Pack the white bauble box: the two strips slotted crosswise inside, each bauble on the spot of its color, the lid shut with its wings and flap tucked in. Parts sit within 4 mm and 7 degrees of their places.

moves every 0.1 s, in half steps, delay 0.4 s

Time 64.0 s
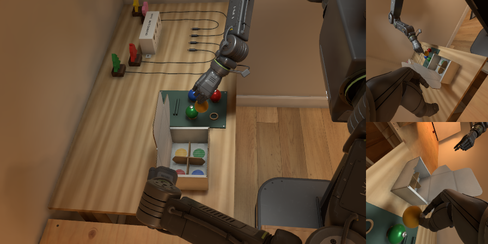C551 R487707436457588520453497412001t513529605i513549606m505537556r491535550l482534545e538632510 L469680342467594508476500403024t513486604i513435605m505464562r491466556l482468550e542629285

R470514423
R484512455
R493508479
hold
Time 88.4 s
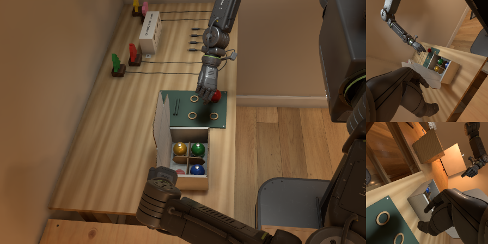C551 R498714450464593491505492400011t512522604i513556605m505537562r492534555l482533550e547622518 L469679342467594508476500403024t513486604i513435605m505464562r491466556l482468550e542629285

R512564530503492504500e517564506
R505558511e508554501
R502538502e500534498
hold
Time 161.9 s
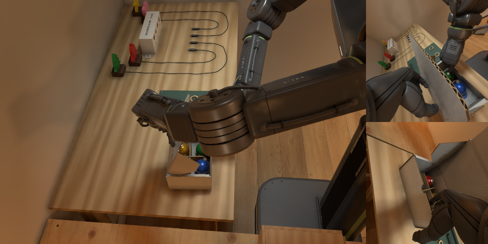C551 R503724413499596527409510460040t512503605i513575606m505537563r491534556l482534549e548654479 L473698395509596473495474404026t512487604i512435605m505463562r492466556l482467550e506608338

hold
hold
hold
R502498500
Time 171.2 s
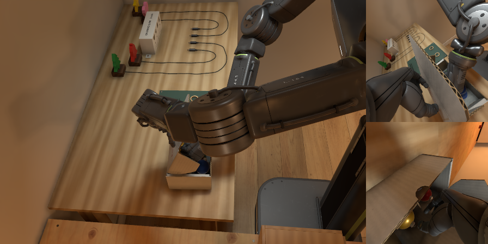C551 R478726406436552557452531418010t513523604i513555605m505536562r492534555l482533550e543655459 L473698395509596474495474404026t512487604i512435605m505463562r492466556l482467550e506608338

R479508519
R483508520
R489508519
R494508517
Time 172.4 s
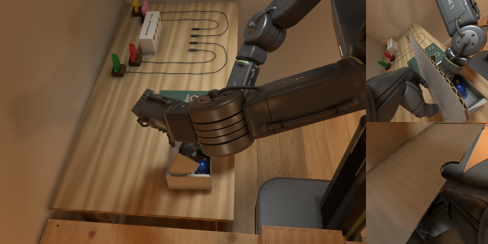C551 R473729413439547564444531423010t513523604i513555605m505536562r492534555l482533550e544656455 L473698395509596474495474404026t512487604i512434605m505463562r492466556l482467550e506608338

R508496501
R508498501
R506498501
hold
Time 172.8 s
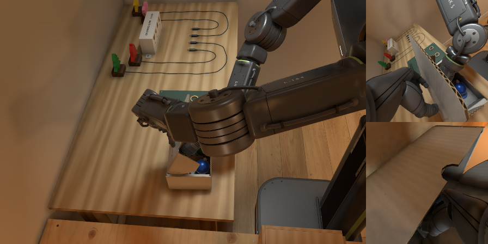C551 R474729414439547564444531423010t513523604i513555605m505536562r492534555l482533550e544656457 L473698395509596474495474404026t512487604i512434605m505463562r492466556l482467550e506608338

R501494496
R499492490
R501488480
R508486473498498498500
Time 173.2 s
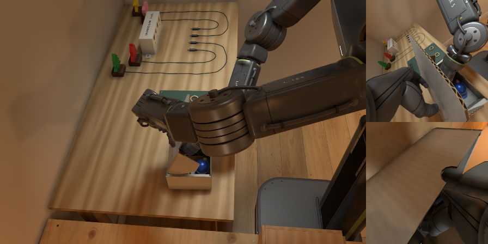C551 R475728414439547564444531423010t513523604i513555605m505536562r492534555l482533550e544656457 L473698395509596474495474404026t512487604i512434605m505463562r492466556l482467550e506608338

R520484468493492491500e491492509
R530482470488486484500
R535482477481480479500
R535482481473480474500
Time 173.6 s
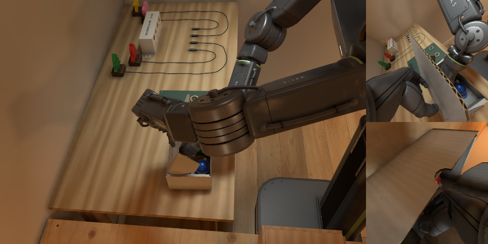C551 R475727411439547563444531423010t513523604i513555605m505536562r492534555l482533550e544656456 L473698395509596474495474404026t512487604i512434605m505463562r492466556l482467550e506608338

R532482486470480472500
R530482488470480470500
R523484491473482474500
R517486494479486479500
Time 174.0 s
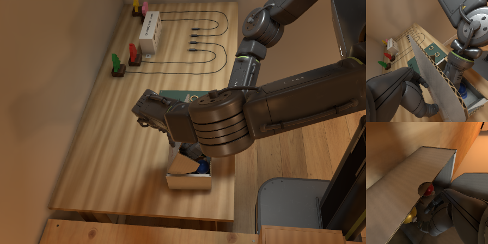C551 R479725406439558553454529416010t513523604i513555605m505536562r492534555l482533550e543655462 L473698395509596474495474404026t512487604i512434605m505463562r492466556l482467550e506608338

hold
R506494499493496493500
R504498501496500497500
hold
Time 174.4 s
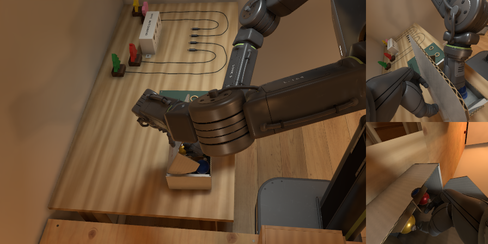C551 R484723404444574537467521408010t513523604i513555605m505536562r492534555l482533550e541652470 L473698395509596474495474404026t512487604i512434605m505463562r492466556l482467550e506608338

hold
hold
R506496501497504496500t500495500i500506500
R508490501493508491500t500489500i500511500
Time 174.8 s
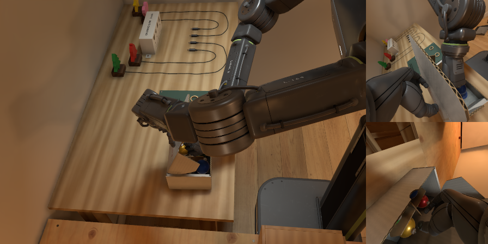C551 R484723403446577534469519407010t513523604i513555605m505536562r492534555l482533550e541651472 L473698395509596474495474404026t512487604i512434605m505463562r492466556l482467550e506608338

R514484504486516484500t500484500i500516500
R518480504481522479500t500482500i500518500
R519478507477528475500t500482500i500518500
R519478507477528473500t500486500i500514499
R521478507477530473500t500490500i500509499
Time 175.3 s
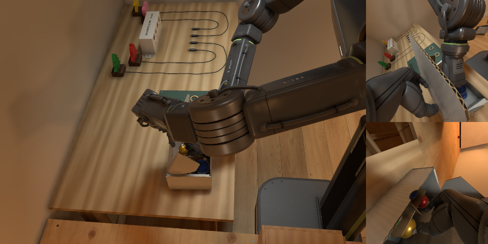C551 R485722404449579534467518407020t512516604i513562606m505536562r492534555l482533550e541651473 L473698395509596474495474404026t512487604i512434605m505463562r492466556l482467550e506608338

R521478507477530473500e502494518
R522480505479532473500
R522482505481532473500
R524486505484534472500
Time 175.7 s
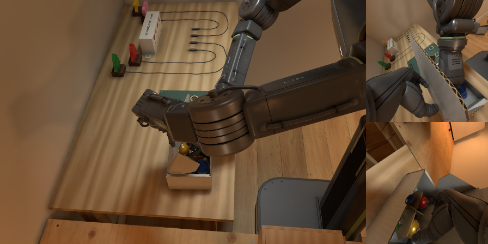C551 R488719404465589530456512411051t512496605i513583605m505536562r492534555l482533550e542651476 L473698395509596474495474404026t512487604i512434605m505463562r492466556l482467550e506608338

R525490505488536472500
R526494503490536472500
R526496503492538473500
R526496503492538473500
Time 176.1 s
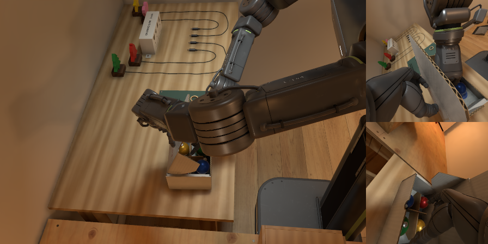C551 R492717405483596524442510419056t512493604i512586605m505536562r492534555l482533550e543651479 L473698395509596474495474404026t512487604i512434605m505463562r492466556l482467550e506608338

R526496503492538473500
R525496505492536473500
R524496505492536473500
R524496505492536473500
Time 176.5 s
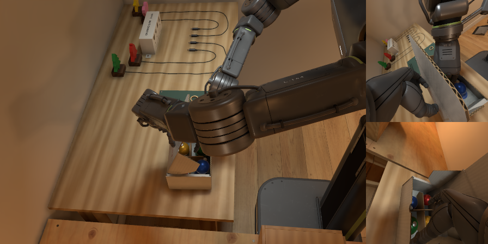C551 R497716405505598518427516433056t512493604i512586605m505536562r492534555l482533550e545652478 L473698395509596474495474404026t512487604i512434605m505463562r492466556l482467550e506608338

R524498505493536475500
R522498505495530479500
R518498502496524483500
R512498502
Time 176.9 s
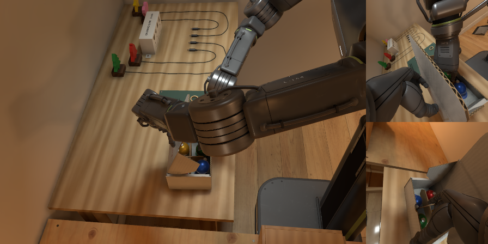C551 R500715406521597512419524446056t512493604i512586605m505536562r492534555l482533550e547654478 L473698395509596474495474404026t512487604i512434605m505463562r492466556l482467550e506608338

hold
hold
hold
R504510501
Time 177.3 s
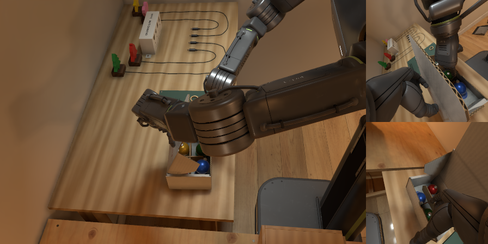C551 R504715406534594504415532459056t512493604i512586605m505536562r492534555l482533550e548655478 L473698395509596474495474404026t512487604i512434605m505463562r492466556l482467550e506608338

R504522501e499500496
R506534501
R506538501
R506540501
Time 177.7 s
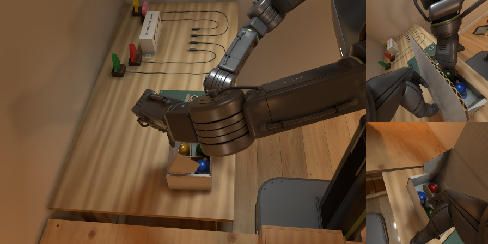C551 R504715406535594503415533460056t512493604i512586605m505536562r492534555l482533550e548655478 L473698395509596474495474404026t512487604i512434605m505463562r492466556l482467550e506608338

R508538503
R506532501
R506528501
R504522501
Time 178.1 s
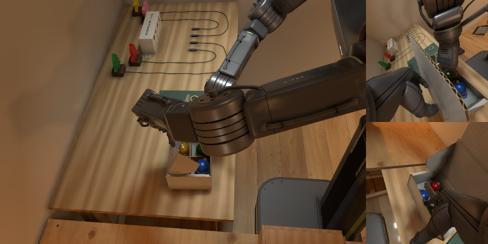C551 R505721406535594504415533460056t512493604i512586605m505536562r492534555l482533550e549656477 L473698395509596474495474404026t512487604i512434605m505463562r492466556l482467550e506608338

R504520501
R506518501
R506520501
R504518501
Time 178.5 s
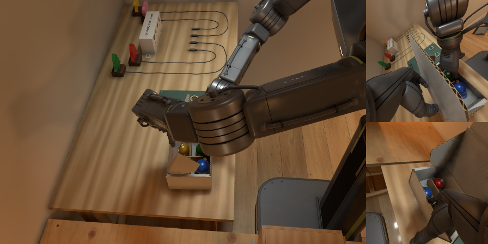C551 R505726406535594503414533460055t512493604i512586605m505536561r492534555l482533550e550657475 L473698395509596474495474404026t512487604i512434605m505463562r492466556l482467550e506608338

R502512500m500501503
R502506498
R503500496
R503496494
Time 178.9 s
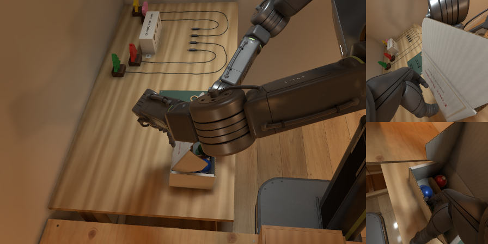C551 R505729406535594504415533460056t512493604i512586605m505536562r492534555l482533550e551658474 L473698395509596474495474404026t512487604i512434605m505463562r492466556l482467550e506608338

R501494494m500500499
R501494494
R499494496
R499494496
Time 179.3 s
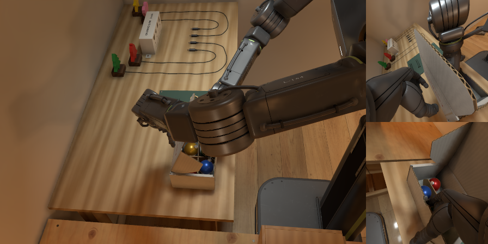C551 R505729406535594504415533460056t512493604i512586605m505537563r492534555l482533550e551658474 L473698395509596474495474404026t512487604i512434605m505463562r492466556l482467550e506608338

R499494496
R501494496
R501494496
R499494496
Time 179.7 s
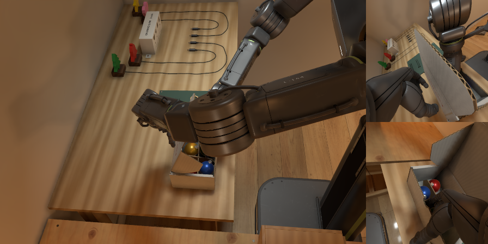C551 R505729405535594504415533460056t512493604i512586605m505537562r492534555l482533550e550658473 L473698395509596474495474404026t512487604i512434605m505463562r492466556l482467550e506608338

R499494496
R499496496
R499496496
R499496496
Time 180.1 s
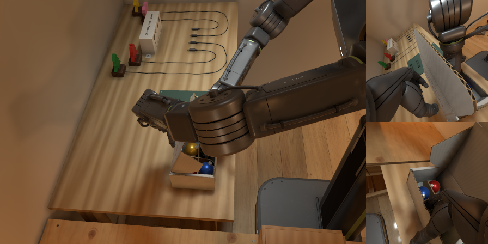C551 R505728404535594503415533460056t512493604i512586605m505537562r492534555l482533550e550658473 L473698395509596474495474404026t512487604i512434605m505463562r492466556l482467550e506608338

R499494496
R499494494
R499494494
R499496494
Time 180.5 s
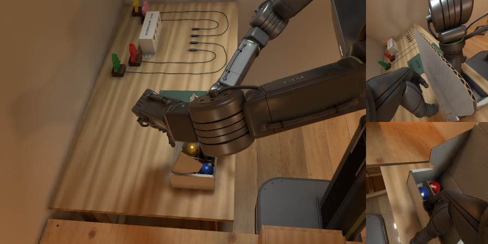C551 R504727403535594504415533460056t512493604i512586605m505537562r492534555l482533550e549658472 L473698395509596474495474404026t512487604i512434605m505463562r492466556l482467550e506608338

R497496496
R497496496
R497496496
R499496496
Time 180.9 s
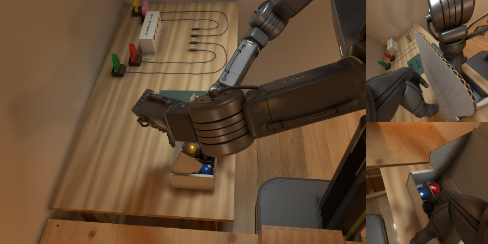C551 R503727402535594504415533460056t512493604i512586605m505537562r492534555l482533550e549658471 L473698395509596474495474404026t512487604i512434605m505463562r492466556l482467550e506608338

R499496496
hold
hold
R504496501
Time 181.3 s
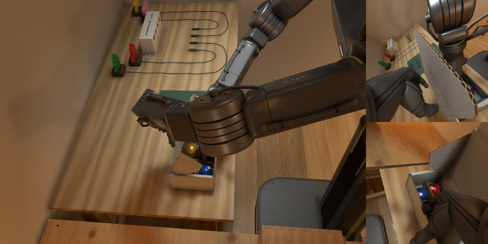C551 R503726401535594504415533460056t512493604i512586605m505537562r492534555l482533550e548658470 L473698395509596474495474404026t512487604i512434605m505463562r492466556l482467550e506608338

R508492503
R509484507
R511476512
R506466513
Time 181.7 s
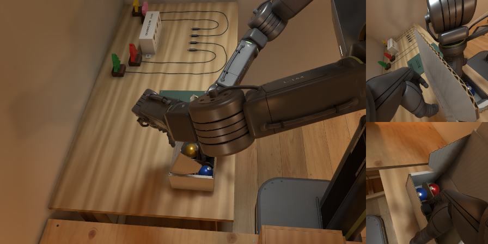C551 R503726401535594504415533460056t512493604i512585605m505537562r492534555l482533550e548657470 L473698395509596474495474404026t512487604i512434605m505463562r492466556l482467550e506608338

R504460513
R501456510
R501458508
R501470504
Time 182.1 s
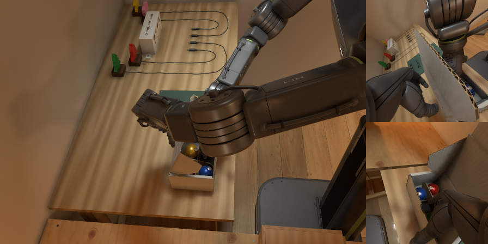C551 R504723402535594503414533460056t512493604i512586605m505537562r492534555l482533550e548657473 L473698395509596474495474404026t512487604i512434605m505463562r492466556l482467550e506608338

R502482502
R502492502
hold
hold
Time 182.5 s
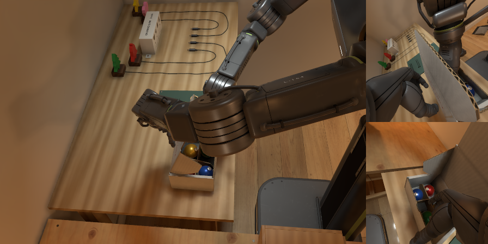C551 R503716404534594503414533460056t512493604i512586605m505537562r492534555l482533550e548656475 L473698395509596474495474404026t512487604i512434605m505463562r492466556l482467550e506608338

hold
R500498500499506504500t500506500i500494500e496498501
R496498497501512508500t500512500i500488500
R492498497500518512500t500512500i500488500
R491498495502520516500t500511500i500488500
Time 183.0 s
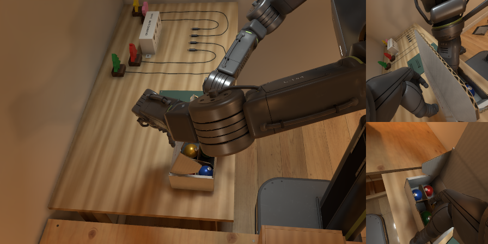C551 R503716404535594503414533460055t512493604i512586605m505537562r492534555l482533550e548656476 L473698395509596474495474404026t512487604i512434605m505463562r492466556l482467550e506608338

R491498495502522516500t500512500i500487500
R491496495502522518500t500513500i500488500
R491496495502524518500t500511500i500488500
R490496497502524518500t500509500i500490500
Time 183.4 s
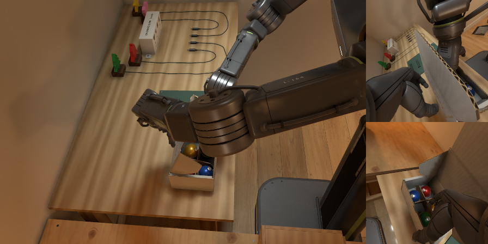C551 R502715403529596501409528469034t512507605i513570605m505537562r492534555l482533550e548656476 L473698395509596474495474404026t512487604i512434605m505463562r492466556l482467550e506608338

R488498496504526519500t500508500i500495500
R486500496504526519500t500503500i500496500
R483502494504528519500t500502500i500499500
R480504495504528519500t501504499i501493499l500500499
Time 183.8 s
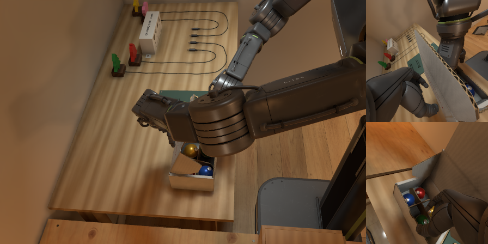C551 R500715403520598499404520479016t512519605i513558605m505537562r492534555l482533550e550658474 L473698395509596474495474404026t512487604i512434605m505463562r492466556l482467550e506608338

R478506495502528516500t500502500i500499500
R478508495502526514500t500505499i500495499
R478508497502526514500t499500500i500502500l501500500
R480510497502522512500i500502500
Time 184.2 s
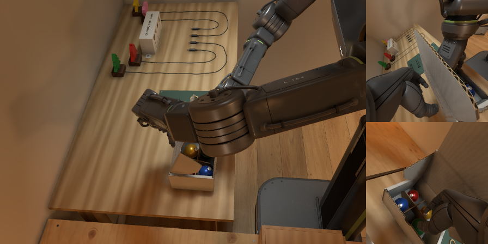C551 R497716402511599499401511494009t513523605i513554605m505537562r492534555l482533550e552660470 L473698395509596474495474404026t512487604i512434605m505463562r492466556l482467550e506608338

R482514498503518510500t500499500
R484520498501514506500
R486526500501510504500
R488528500
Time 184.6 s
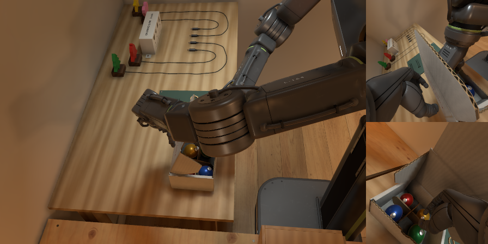C551 R492717401503600499400503509006t512526604i513552605m505537562r492534555l482533550e553662465 L473698395509596474495474404026t512487604i512434605m505463562r492466556l482467550e506608338

R492530503
R494528501e493496489
hold
hold
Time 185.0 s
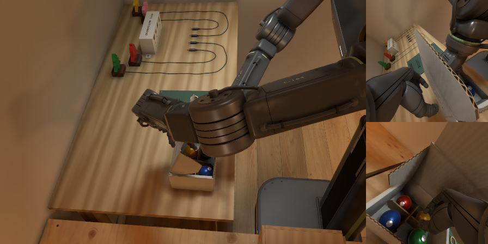C551 R490721401500600500401500515007t513526604i513554605m505537562r492534555l482533550e553662461 L473698395509596474495474404026t512487604i512434605m505463562r492466556l482467550e506608338

R500502502
hold
hold
hold
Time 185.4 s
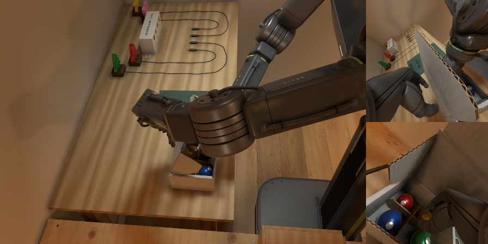C551 R489725401500600500401500515007t513526604i513554605m505537562r492534555l482533550e552662460 L473698395509596474495474404026t512487604i512434605m505463562r492466556l482467550e506608338

R502508500
R502516500
R504526499
R502528498
R502526498
R502522500
